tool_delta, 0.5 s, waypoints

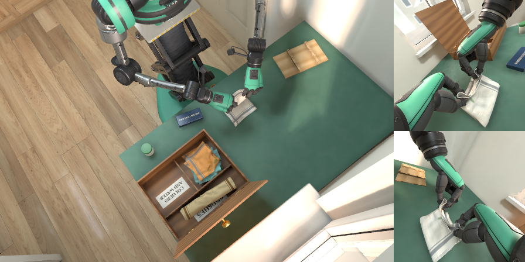R -12 1315 589, 25 96 9, 94 -21 -27, 0, tips 15 40 125, 23 51 126, 9 52 126, -10 43 56, -22 42 51. L 58 1314 637, -16 98 -14, 0 14 99, 0, tips 16 -38 126, 25 -49 125, 8 -50 127, -10 -43 56, -22 -42 51. Base. Camera 2203, -11 93 34, 99 12 0

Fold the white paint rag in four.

R474520533517518505500t503524490i496487494m497488494r500500500l500500500 L473477532489519498500t501474490i494511495m496513492r500500500l500500500
